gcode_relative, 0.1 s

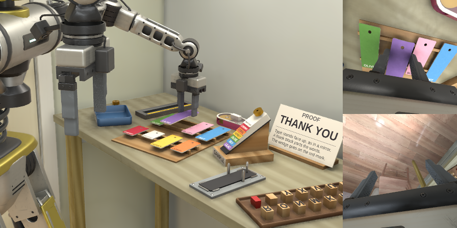R 351 -305 330, 0 0 -100, 0 100 0, 110. L 342 565 61, 0 0 -100, 90 -45 0, 45. Base. Camera 674 -1071 608, -22 92 -32, 97 23 1

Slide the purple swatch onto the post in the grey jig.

T2 G91 G1 X10.8 Y-18.2 Z7.0 A0.0 B0.0 C-0.7 S44.0
